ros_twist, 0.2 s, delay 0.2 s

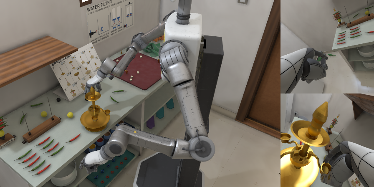R 559 -14 158, 0 8 -100, 85 53 4, 27, tips 15 30 134, 26 72 135, 7 72 135, -11 47 60. L 344 563 204, 0 0 -100, -99 -17 0, 0, tips 27 -85 102, 31 -119 131, 6 -43 70, -11 -41 64. Base. Camera 26 1246 1189, 14 -79 -60, -98 -20 2

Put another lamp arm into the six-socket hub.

right_twist: {linear: {x: 0.001, y: 0.001, z: -0.007}, angular: {x: 0.00, y: 0.00, z: 0.00}}
right_gripper: {position: 0.011}
right_thumb: {thumb_x: 0.000, thumb_y: -0.007, thumb_z: 0.003}
right_index: {index_x: 0.000, index_y: 0.005, index_z: 0.000}
right_middle: {middle_x: 0.000, middle_y: 0.000, middle_z: 0.000}
right_ring: {ring_x: 0.000, ring_y: 0.000, ring_z: 0.000}
left_twist: {linear: {x: 0.000, y: 0.000, z: 0.000}, angular: {x: 0.00, y: 0.00, z: 0.00}}
left_gripper: {position: 0.000}
left_thumb: {thumb_x: 0.000, thumb_y: 0.000, thumb_z: 0.000}
left_index: {index_x: 0.000, index_y: 0.000, index_z: 0.000}
left_middle: {middle_x: 0.000, middle_y: 0.000, middle_z: 0.000}
left_ring: {ring_x: 0.000, ring_y: 0.000, ring_z: 0.000}
cmd_vel: {linear: {x: 0.000, y: 0.000}, angular: {z: 0.00}}
